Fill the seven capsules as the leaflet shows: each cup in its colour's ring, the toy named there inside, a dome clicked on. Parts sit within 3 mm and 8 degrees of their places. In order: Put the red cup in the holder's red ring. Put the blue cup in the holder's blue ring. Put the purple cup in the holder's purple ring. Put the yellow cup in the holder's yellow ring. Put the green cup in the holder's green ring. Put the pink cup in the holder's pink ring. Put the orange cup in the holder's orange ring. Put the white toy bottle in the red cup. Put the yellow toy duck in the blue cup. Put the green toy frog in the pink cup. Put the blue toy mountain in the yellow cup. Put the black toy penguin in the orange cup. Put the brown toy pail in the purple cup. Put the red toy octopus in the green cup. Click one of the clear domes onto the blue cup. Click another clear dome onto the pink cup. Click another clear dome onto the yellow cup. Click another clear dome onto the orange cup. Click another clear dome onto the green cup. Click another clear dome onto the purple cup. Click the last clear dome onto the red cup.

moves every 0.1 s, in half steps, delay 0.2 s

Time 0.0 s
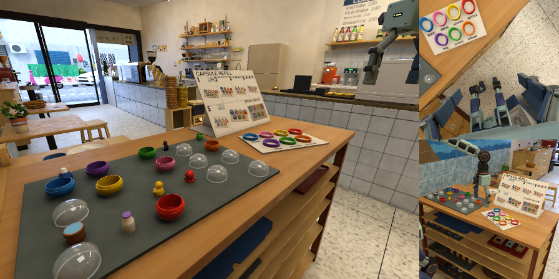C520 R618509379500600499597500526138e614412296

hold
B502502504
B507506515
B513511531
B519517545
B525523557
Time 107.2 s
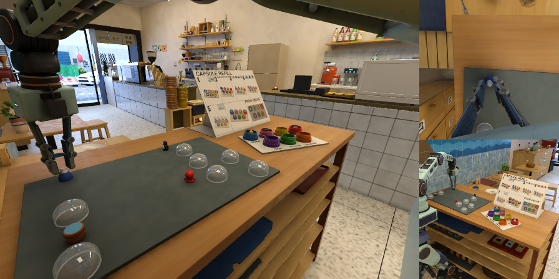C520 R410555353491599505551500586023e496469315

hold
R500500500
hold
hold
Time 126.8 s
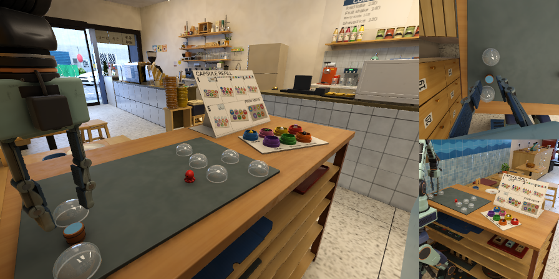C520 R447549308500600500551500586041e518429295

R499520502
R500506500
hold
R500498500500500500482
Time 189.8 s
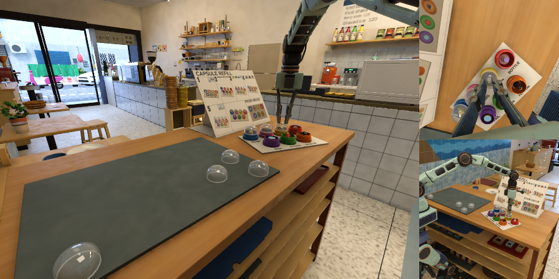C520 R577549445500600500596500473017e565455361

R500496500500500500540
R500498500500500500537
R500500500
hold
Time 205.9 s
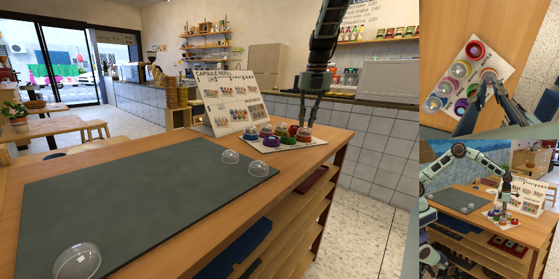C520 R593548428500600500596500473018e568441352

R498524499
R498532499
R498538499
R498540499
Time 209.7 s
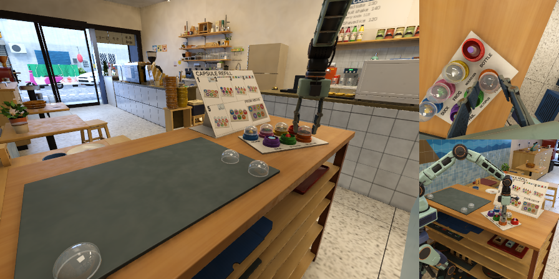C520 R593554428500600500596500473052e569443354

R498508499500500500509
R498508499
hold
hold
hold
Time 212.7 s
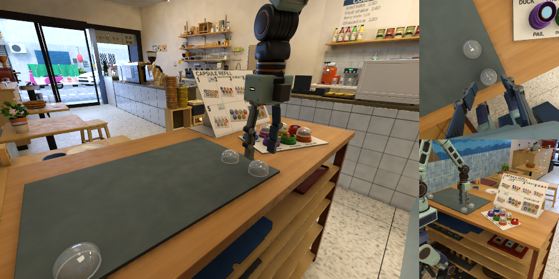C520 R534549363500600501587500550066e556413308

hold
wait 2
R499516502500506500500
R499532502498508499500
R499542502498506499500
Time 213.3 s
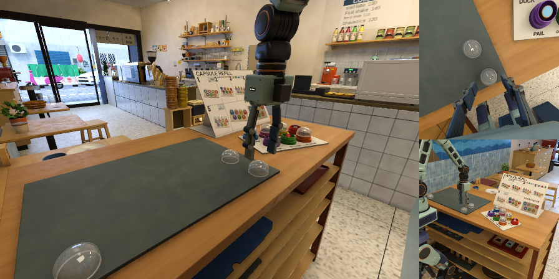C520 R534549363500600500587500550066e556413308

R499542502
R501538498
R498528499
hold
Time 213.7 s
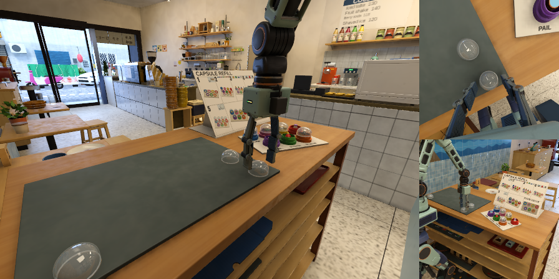C520 R534557364500600500589500546066e552417314

R500502500
hold
R500500500500500500482
hold
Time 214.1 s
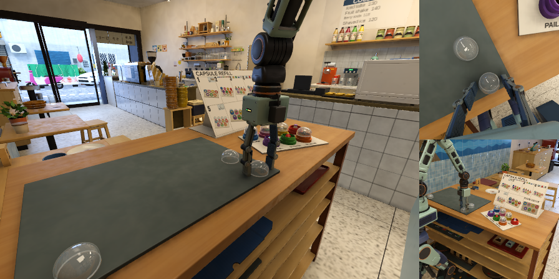C520 R534561363500600500589500546066e550418317

hold
hold
hold
hold
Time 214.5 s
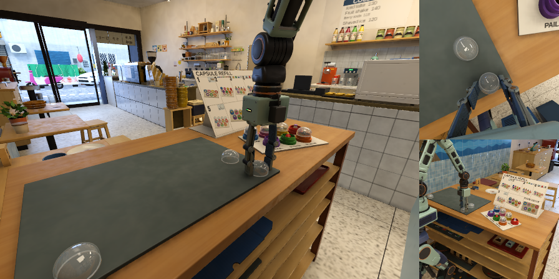C520 R534561363500600500589500546052e550418317

R500500500500500500495
hold
hold
hold
hold
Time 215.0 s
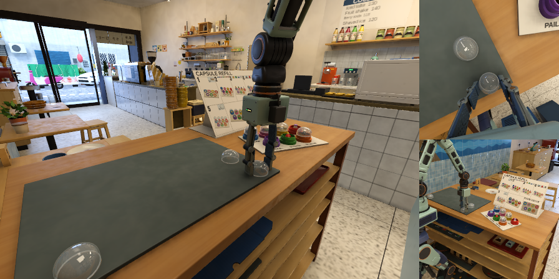C520 R534561363500600500589500546051e550418317

R500474500
R502446504
R513426516
R525422531500502500500
R537442549500516500500
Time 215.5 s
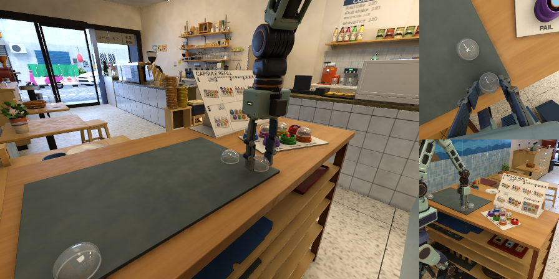C520 R534557364500600500589500546051e553416313

R547470563500530500500
R555492575498536499500
R562498584500536500500
R565500589500534500500
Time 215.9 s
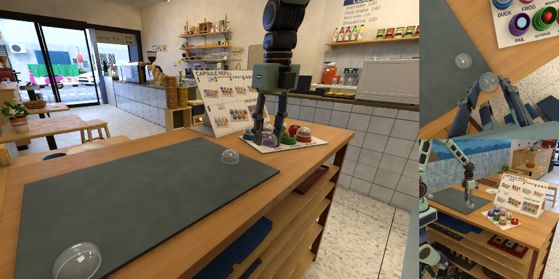C520 R541542374500600500594500535051e558414310

R567500590503532499500
R567500590503532499500
R565500589503534499500
R562502584503534499500
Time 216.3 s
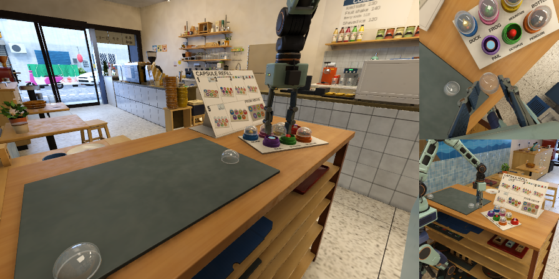C520 R555542393500600499599501510051e557419323

R558504579503534499500
R551506568501530498500
R540510555500522500500
R528518541503512499500e502530533
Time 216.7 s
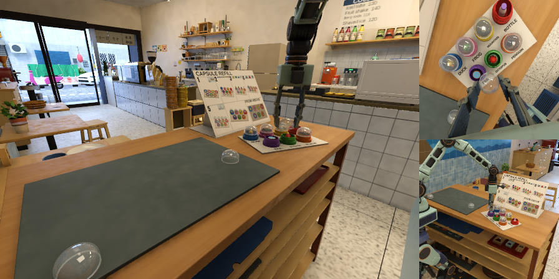C520 R568543412500600500599500484051e558428337

R518522524e500522522
R508514510e501510510
R502504504e499504504
hold
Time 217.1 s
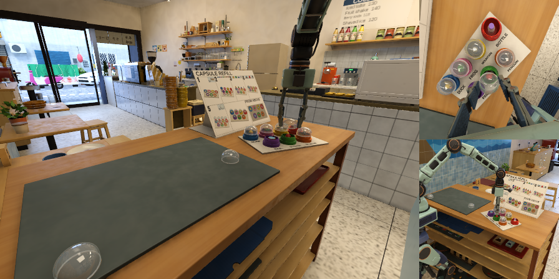C520 R575546421500600500596500473051e559435345

hold
hold
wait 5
R501514498
R499528497
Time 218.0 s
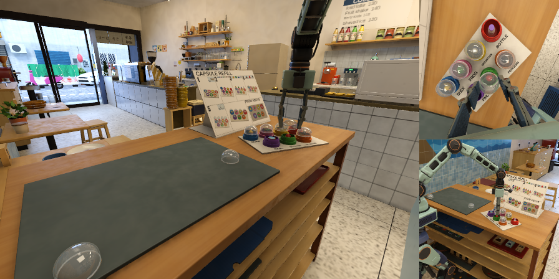C520 R575547422500600500596500474051e559436345

R498534499
R501530498
R501522498
R500516500500500500510
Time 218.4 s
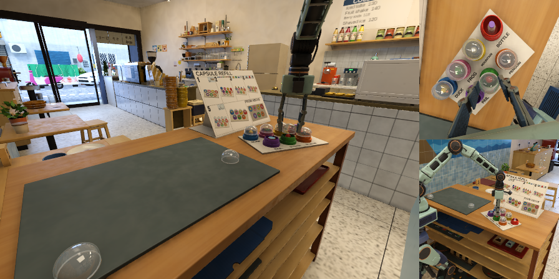C520 R575551422500600500596500474051e559437347

hold
hold
hold
R500500500
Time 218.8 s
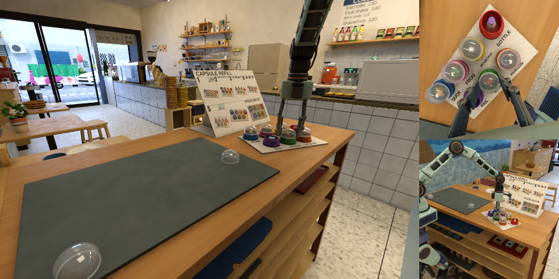C520 R575555421500600500596500474053e559439348

R500500500500500500490
hold
hold
hold
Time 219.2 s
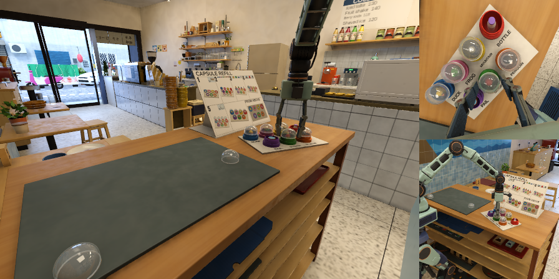C520 R575555421500600500596500474057e559439348

hold
R500500500500500500508
hold
hold
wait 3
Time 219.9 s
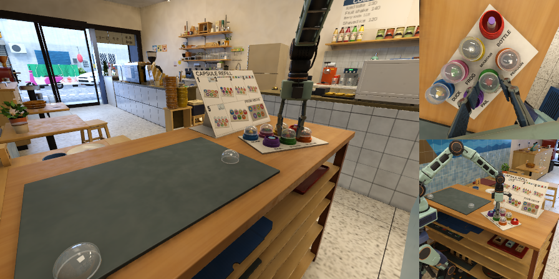C520 R575555421500600500596500473052e559439348

R500494500
R500480500
R500466500
R500462500
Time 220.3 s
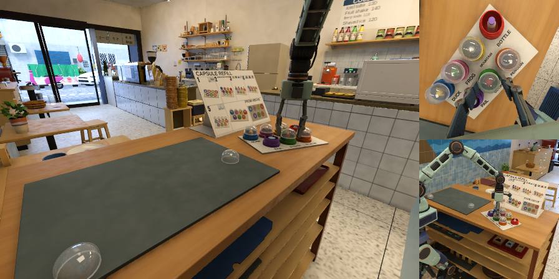C520 R575555421500600500596500473060e559438348

R500472500
R500486500
hold
hold
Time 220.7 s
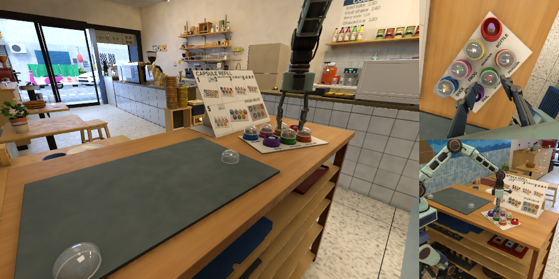C520 R575548421500600501596500474060e559436346

R500502500500500500460
R500502500500500500460
R500500500500500500460
R500500500500500500463
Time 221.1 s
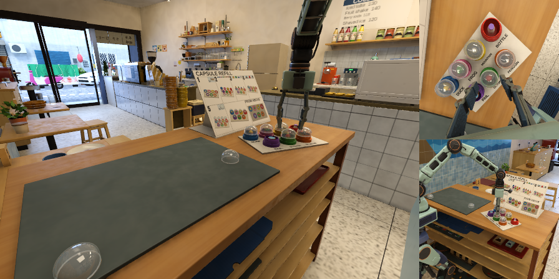C520 R575547421500600500596500474059e559436345

hold
hold
hold
hold
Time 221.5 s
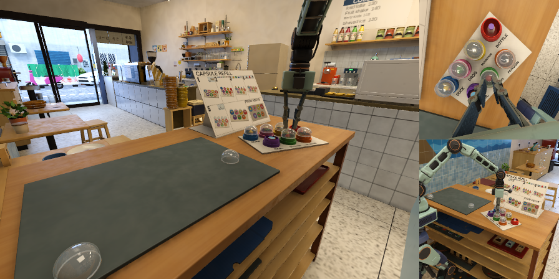C520 R575547421500600500596500474017e559436345

R500504500
R500512500
R500518500
R500522500
R500530500
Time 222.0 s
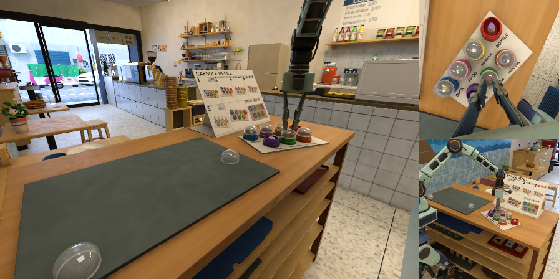C520 R575548422500600501596500474018e559436346

R500536500
R498538499
R498538499497500501500
R498528499
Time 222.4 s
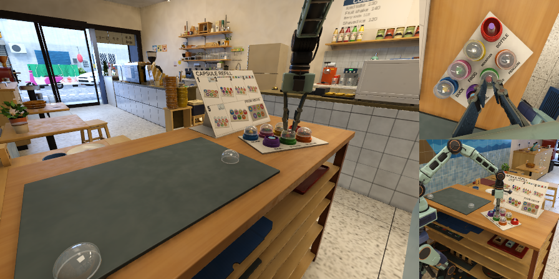C520 R575549422500600501596500474018e559436346

R498512499
R499500497
R501492498
R500490500500500500540
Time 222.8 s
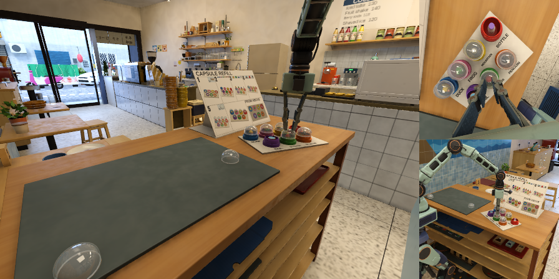C520 R575549422500600500596500474017e559436346

R500492500500500500540
R500498500500500500540
R500500500500500500534
R500500500
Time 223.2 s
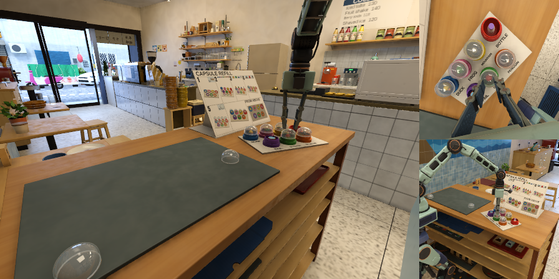C520 R575547421500600500596500474032e559436346

hold
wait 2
R500508500
R500524500
R500534500
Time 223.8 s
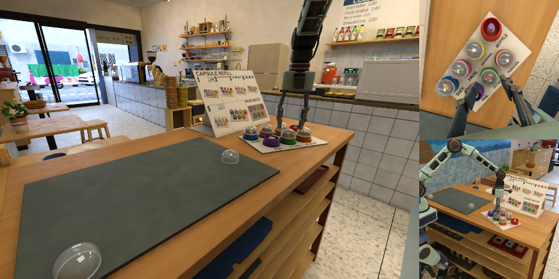C520 R575547421500600500596500474060e559436346

R500532500
R500522500
R500512500
R500506500
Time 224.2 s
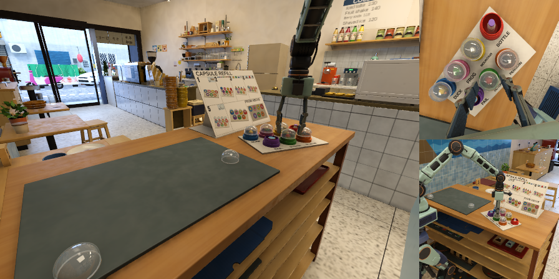C520 R575553422500600500596500473060e559438348

hold
R500500500500500500491
hold
hold
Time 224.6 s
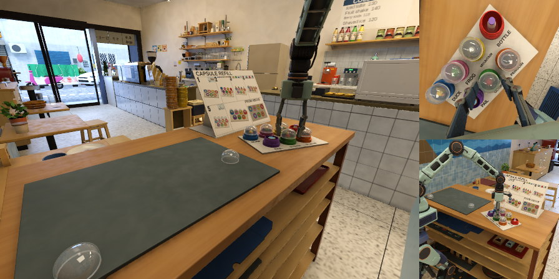C520 R575555422500600500596500474060e559439348

R500500500500500500497
hold
hold
R500500500500500500496
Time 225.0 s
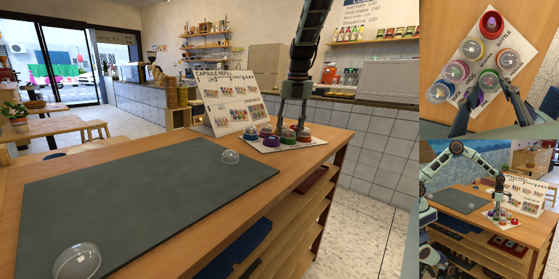C520 R575555422500600500596500474052e559439348

R500496500500500500509
R500492500500500500490
R500492500
R500496500500500500509
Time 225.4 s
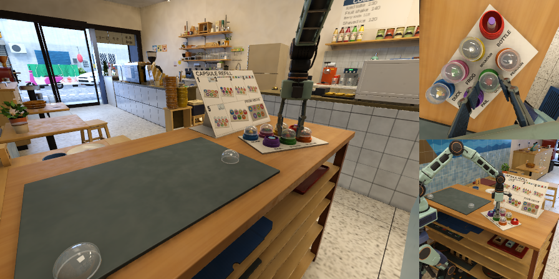C520 R575555422500600500596500473051e559439348

R500500500500500500490
hold
R500500500500500500510
R500500500500500500490
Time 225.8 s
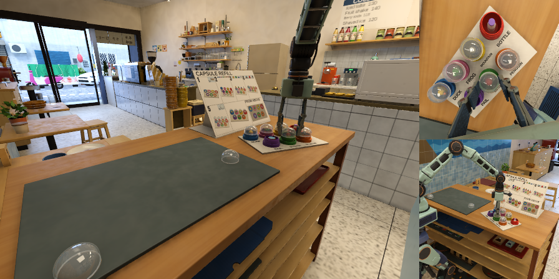C520 R575554422500600500596500473051e559438348

hold
R500500500500500500494
hold
hold
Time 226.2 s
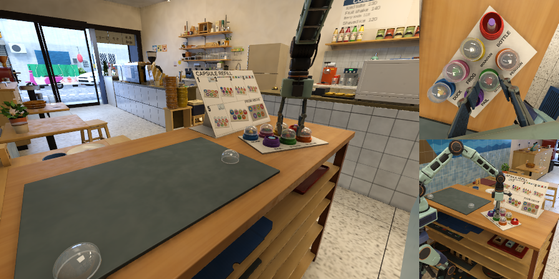C520 R575554422500600500596500473052e559438348

R501504498
R501510498500500500509
hold
hold
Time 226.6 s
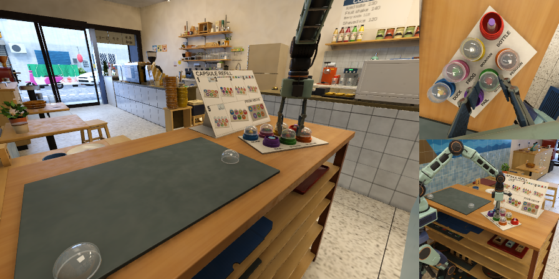C520 R575554422500600500596500474052e559438348

hold
hold
hold
R500474500
R495450497500500500505
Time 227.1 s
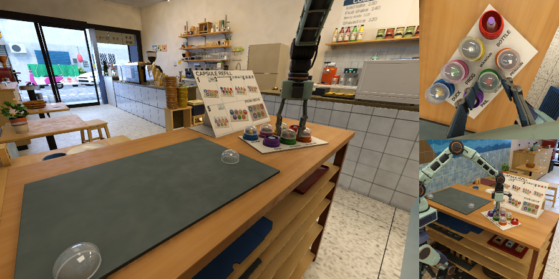C520 R575555421500600500596500473061e559438348

R477448477500494500500
R455462453500488500500
R437476436500478500500
R430490429500470500500
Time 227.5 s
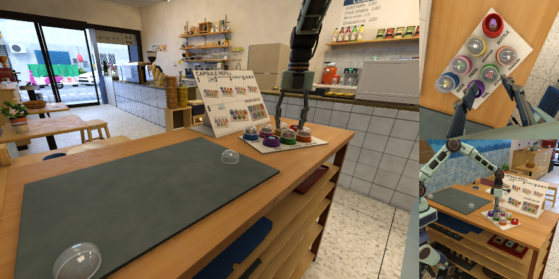C520 R572546418500600500597500476066e559434344

R424500423498468499500
R422500422498470499500
R424500423497472501500
R422500422497472501500
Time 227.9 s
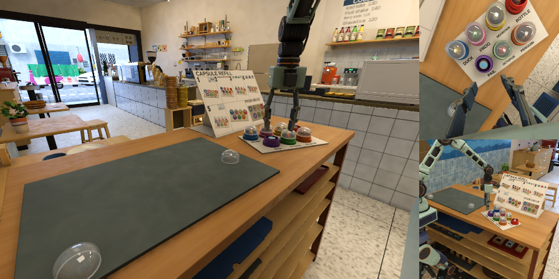C520 R556544402500600501600500498066e555424331

R424500423499472502500
R422500422499472502500
R422500422498472499500
R422500422498472499500
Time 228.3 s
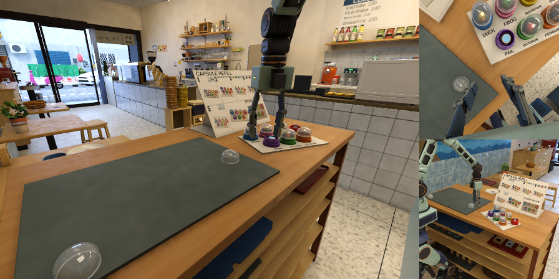C520 R542544387500600501599500516066e553418319

R422500422499472502500
R424500423499472502500
R423500425497472501500
R422500422498472499500
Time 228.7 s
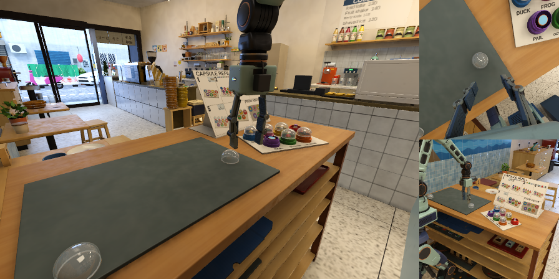C520 R524544367500600501592500540066e552415309

R424500423500472500500
R423500420499472502500
R422500422499472502500
R422500422499472502500
